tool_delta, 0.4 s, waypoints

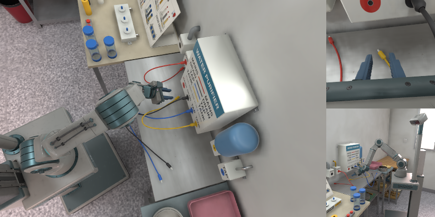R 131 945 416, 80 57 19, 23 0 -97, 33. Base. Camera 1033, 9 94 33, 99 -10 0

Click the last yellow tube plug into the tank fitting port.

R480501537501500500501 B500500500
